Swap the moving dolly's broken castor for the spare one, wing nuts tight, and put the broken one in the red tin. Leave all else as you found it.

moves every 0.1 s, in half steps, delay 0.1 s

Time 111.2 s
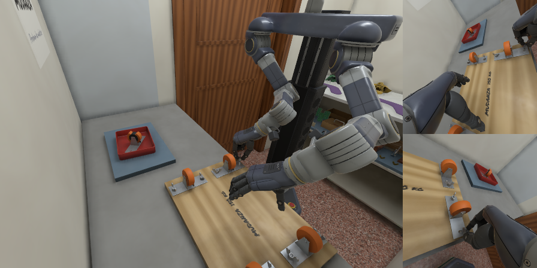C532 R542621400499600500403499524001t516536624i516558626m506545563r490543556l478542551e602579466 L538599332500600500590500457096t515512623i521394624m504393625r487393622l472396602e619564364

R499498494
R499498494499500503500
R500498496
R502500499
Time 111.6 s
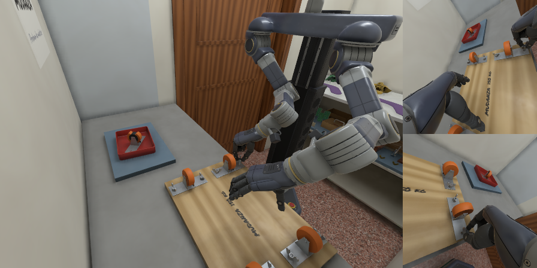C532 R542621399498600500403498524001t516536624i516558626m506545563r490543556l478542551e601578465 L538599332500600500590500457096t515512623i521394624m504393625r487393622l472396602e619564364

R501502502
R499504503
R499506503
R502506503
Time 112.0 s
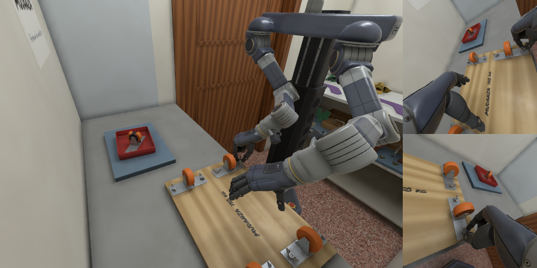C532 R541622398498600500403498524001t516536624i516558626m506545563r490543556l478542551e601578465 L538599332500600500590500457096t515512623i521394624m504393625r487393622l472396602e619564364

R502506503
R501506502
R499506503
R500504504
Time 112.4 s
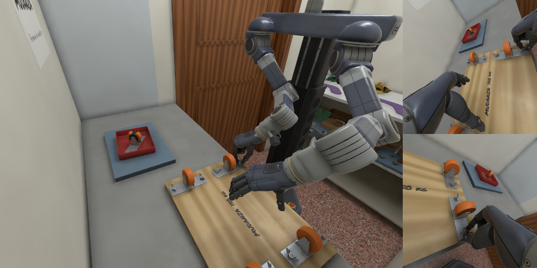C532 R542623398498600500403498524000t516536624i516558626m506545563r490543556l478542551e601578465 L538599332500600500590500457096t515512623i521394624m504393625r487393622l472396602e619564364

hold
hold
Rt501511496i501489496 L500524504
Rt500504499i500496499 L497550504
R499498503t500499500i500501500 L497574504
